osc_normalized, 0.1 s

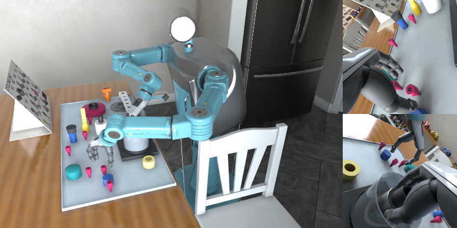R 450 153 112, 9 5 -100, 90 43 10, 45, tips 16 17 125, 21 76 126, 4 77 126. L 621 276 80, 0 0 -100, -58 81 0, 61, tips 15 -9 125, 21 -85 125, 4 -85 126. Base. Camera 728 1234 804, -33 -81 -49, -92 38 0

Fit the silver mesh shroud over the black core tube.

[0.001, 0.000, -0.004, 0.000, 0.000, 0.000, 0.39, -0.003, -0.008, 0.001, 0.000, 0.000, 0.000, 0.000, 0.000, 0.000, 0.000, 0.000, 0.000, 0.000, 0.000, 0.000, -0.26, 0.000, 0.000, 0.000, 0.000, 0.000, 0.000, 0.000, 0.000, 0.000, 0.000, 0.000, 0.000]
